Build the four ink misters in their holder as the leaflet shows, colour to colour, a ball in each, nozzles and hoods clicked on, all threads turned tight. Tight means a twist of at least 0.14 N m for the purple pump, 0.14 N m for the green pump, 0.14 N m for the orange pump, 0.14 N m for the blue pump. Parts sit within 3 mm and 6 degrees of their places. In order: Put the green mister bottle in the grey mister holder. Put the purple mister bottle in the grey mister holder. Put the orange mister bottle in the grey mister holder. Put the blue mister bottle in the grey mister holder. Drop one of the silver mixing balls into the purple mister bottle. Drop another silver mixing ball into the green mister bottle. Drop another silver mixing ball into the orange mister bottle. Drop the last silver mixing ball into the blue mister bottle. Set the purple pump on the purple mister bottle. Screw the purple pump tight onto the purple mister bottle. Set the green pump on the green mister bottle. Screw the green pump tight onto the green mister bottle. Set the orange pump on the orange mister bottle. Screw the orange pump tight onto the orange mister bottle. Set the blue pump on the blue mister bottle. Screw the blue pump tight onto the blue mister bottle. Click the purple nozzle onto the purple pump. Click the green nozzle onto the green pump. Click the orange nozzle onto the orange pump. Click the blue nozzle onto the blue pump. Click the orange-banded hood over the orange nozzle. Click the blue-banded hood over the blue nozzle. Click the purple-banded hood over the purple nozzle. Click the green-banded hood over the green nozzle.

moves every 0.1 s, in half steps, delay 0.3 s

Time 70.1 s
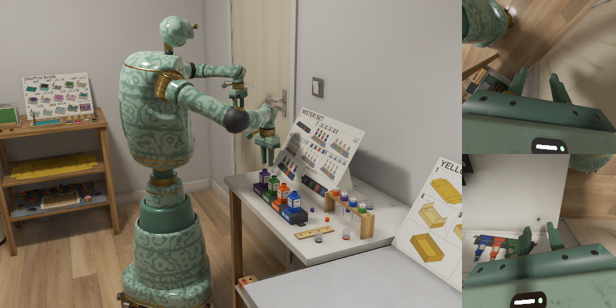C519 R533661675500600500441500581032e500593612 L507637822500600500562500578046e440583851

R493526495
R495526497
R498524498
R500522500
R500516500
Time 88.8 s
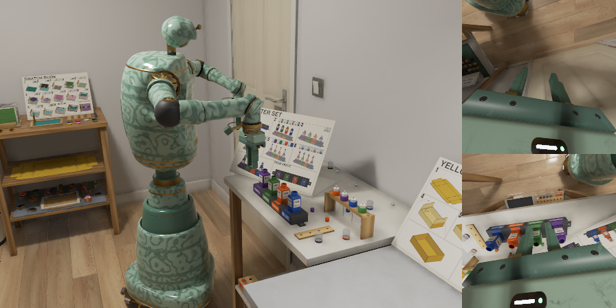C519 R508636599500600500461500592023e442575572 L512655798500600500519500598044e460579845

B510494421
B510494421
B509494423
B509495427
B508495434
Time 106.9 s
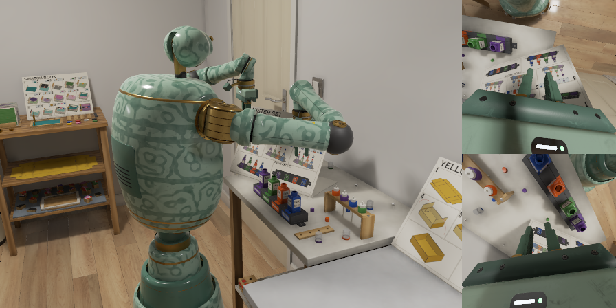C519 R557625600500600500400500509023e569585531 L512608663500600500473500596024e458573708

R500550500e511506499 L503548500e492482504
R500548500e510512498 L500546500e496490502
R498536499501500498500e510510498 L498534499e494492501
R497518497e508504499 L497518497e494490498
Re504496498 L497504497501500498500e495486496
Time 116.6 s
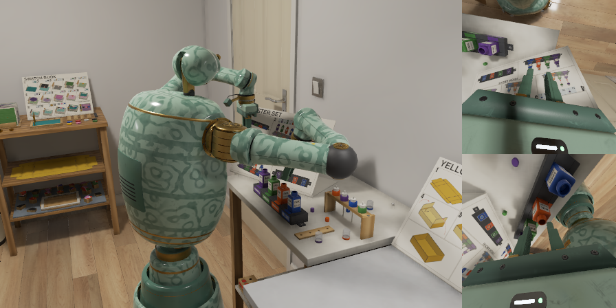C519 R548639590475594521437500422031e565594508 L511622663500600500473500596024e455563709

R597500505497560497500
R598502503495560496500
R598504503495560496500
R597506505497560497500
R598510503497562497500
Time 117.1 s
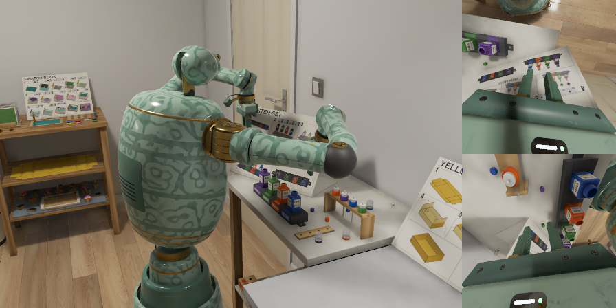C519 R575638591490596527406499467031e565593506 L511622663500600500473500596024e455563709

R598512503496562499500
R596514503496560499500
R594516502496560499500
R594518502497560500500
R594520502497560500500e516496547
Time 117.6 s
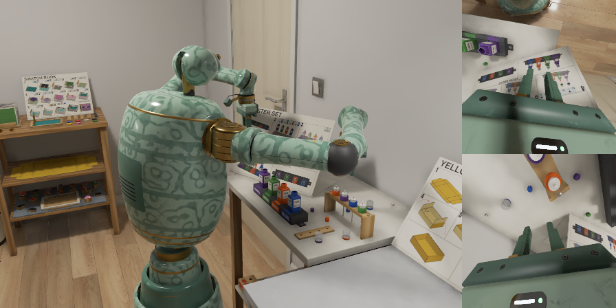C519 R601642591505597524402499522031e568593512 L511622663500600500473500596024e455563709

R592526501497560500500
R590530501497560500500
R587538501496560502500
R581544502496560502500
R563550502499554502500
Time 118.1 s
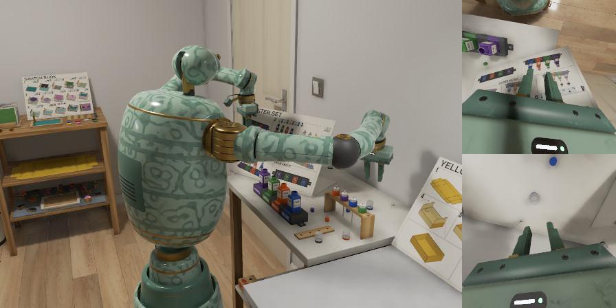C519 R626649591514598515429499570031e572593526 L511622663500600500473500596024e455563709

R546552501499546502500
R524540499499530502500
R510526500498518499500
R502512501
hold
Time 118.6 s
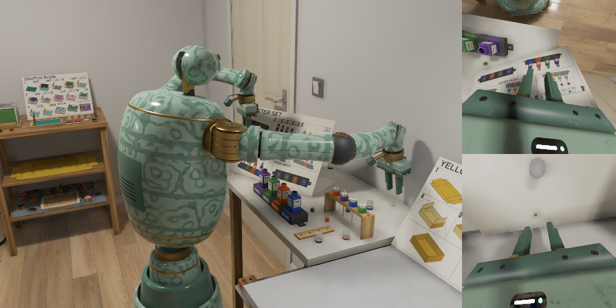C519 R639660591515599507462499593031e574598543 L512622663500600500473500596024e455563709

hold
R498500499500500500500
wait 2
R495516496
R491532492
R494534492
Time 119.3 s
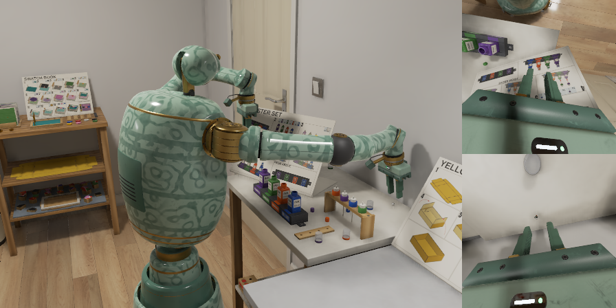C519 R639661591516598506464500593031e574599543 L511622663500600500473500596024e455563709

R497526497
R499516502
R499510502
hold
hold
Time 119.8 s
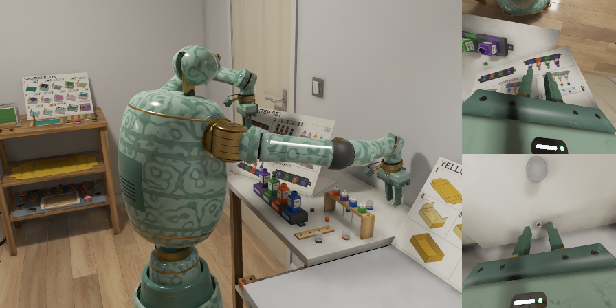C519 R638669590516598506464500593031e573602542 L511622663500600500473500596024e455563709

hold
R498498499500500500468
hold
hold
hold
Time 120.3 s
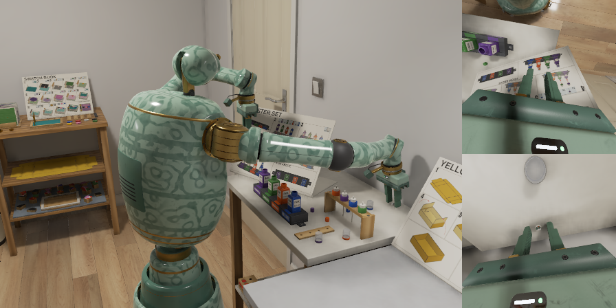C519 R638669590516599506464500593011e573603542 L511622663500600500473500596024e455563709

R500492500 L492504509500498500500
R500482500 L481514523500494500500
R490460502500498500500 L467528543500490500500
R472436508500494500500 L455540561500484500500
R449426515500490500500e502458460 L444548571500482500500
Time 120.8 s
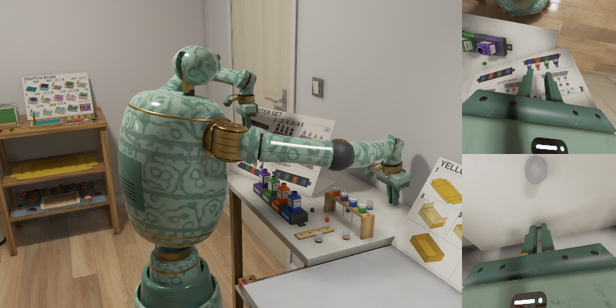C519 R638668590516599506464500593009e573602542 L510623666500600500471500596024e453564710

R427432523500488500500 L441550575500480500500
R412440526500488500500 L441552578500480500500
R403450529499488502500 L441552578500480500500
R399458528499488502500 L441552578502480501500
R396464529500488503500 L441550578502480501500
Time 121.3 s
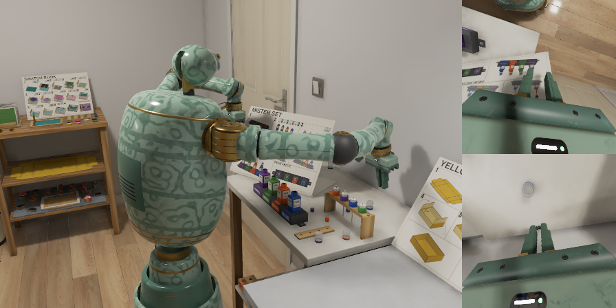C519 R623651595517598508456500590009e573593531 L497636684501600499456501590024e432575718

R395468527500488503500 L441550578502480501500
R393470529499488502500 L441550578502480501500
R393474529499488502500 L444548571502482501500
R392478531500486503500 L450544565502484501500
R392482530500486503500 L462532549502486501500
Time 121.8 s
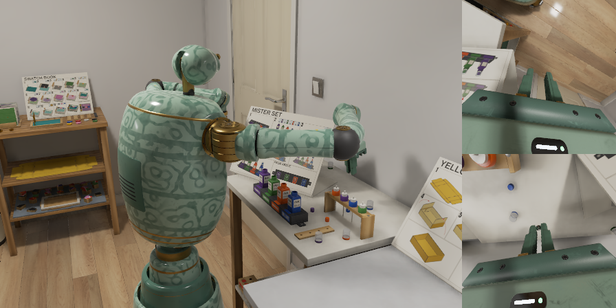C519 R597642603516598509447501585009e572588527 L481650705500600499440501580024e411586718

R392484531499488502500 L475520534
R392488530499488502500 L488510518501496498500
R389492531499488502500 L495502506
R395496530499488502500
R401504530500488503500
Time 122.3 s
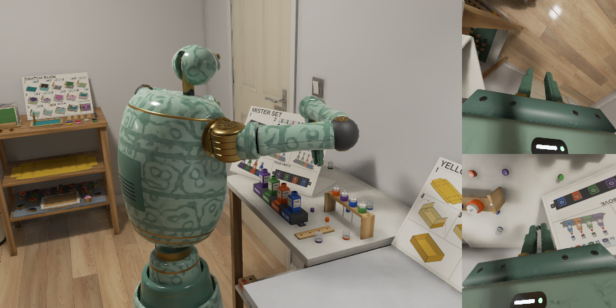C519 R568637611515598511437501578009e573582534 L473658717500600499432500573024e401590716

R422512526502490501500
R449518518502494501500
R474516507499496502500
R492508501
hold
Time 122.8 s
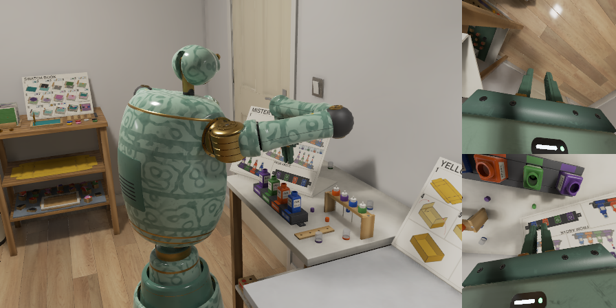C519 R546639619513598512431500572009e573579548 L473658717500600500432500573024e401590716

hold
hold
R498490499e497480497 L500490500e500496500
R498476499501500498500e491456495 L500476500e498488496
R498460499e485440493 L498460499e497476495
R497448497e484430492 L497450497e495466493
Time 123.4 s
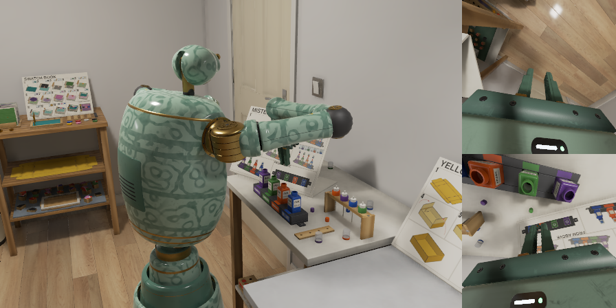C519 R545639619513599512430501571009e573578549 L473656717500600500432500573024e401589716

R497442497e482428490 L498442499e495466493
R500446500e484436492 L500446500e497466495
R500456500e487448494 L500458500e499466494
R500460500e487450494 L498460499e499466494
R500456500e487448494 L500456497e499464494
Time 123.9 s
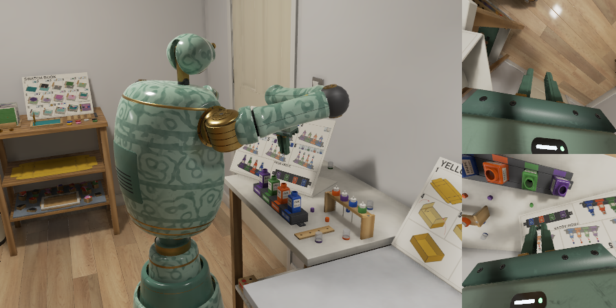C519 R545625619513598512430501571009e568561548 L473643717500600500432500573024e400581715

R498454499e487446494 L500454500e499462494
R498454499e488446495 L500456500e499462494
R500458500e488448495 L500458500e499464494
R500468500e490454500 L498468499e501468496
R502480501e493466499 L500480500e501482496
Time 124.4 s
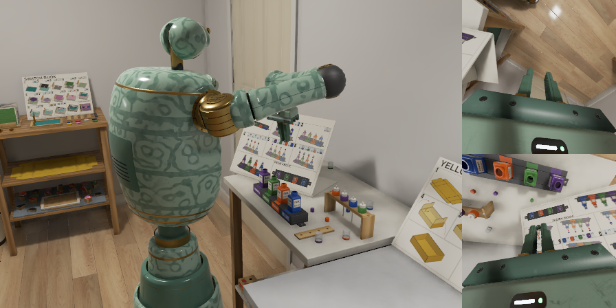C519 R545613619513598512430501571009e565546546 L473631717500600500432500573024e400571713

Re496484502
hold
hold
L498496499500500500500
hold
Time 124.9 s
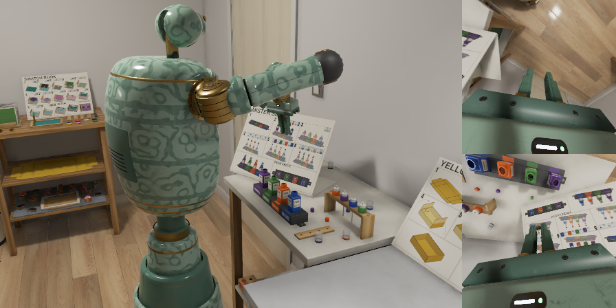C519 R545610619513598512430501571009e563539547 L473628717500600500432500573024e401568712

B499498500
B497492501
B493482501
R499498494502500501500 B489471500
B485464500
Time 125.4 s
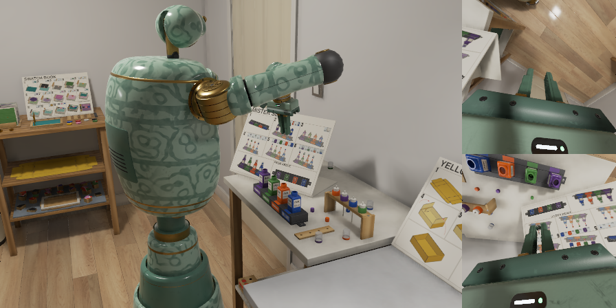C519 R546610617513598512430501571009e563539545 L473628715500600499432501573024e401567711

B483459501
B483457501
B484459501
B486464501
B488471500
